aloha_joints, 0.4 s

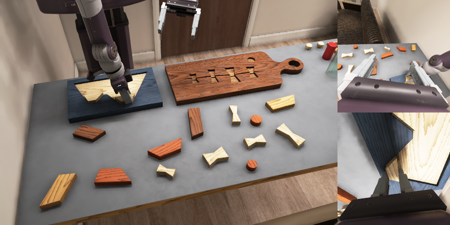R joints -27 44 51 73 62 12 -121, 380 22 48, 1 21 -98, -100 6 0, 29. L joints 33 -12 68 113 -68 -57 -162, 404 205 309, 76 -43 -48, -45 -89 9, 94. Torso joints 877. Base. Camera 1165 -41 828, -64 18 -75, 28 96 -1
[0.575, -0.203, 1.181, 1.970, -1.194, -0.992, -2.833, 1.00, -0.476, 0.776, 0.884, 1.275, 1.088, 0.205, -2.109, 0.31, 0.877, 0.000, 0.000, 0.000]

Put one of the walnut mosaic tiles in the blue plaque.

[0.575, -0.202, 1.181, 1.969, -1.194, -0.992, -2.832, 1.00, -0.475, 0.769, 0.901, 1.263, 1.097, 0.205, -2.120, 0.47, 0.877, 0.000, 0.000, 0.000]
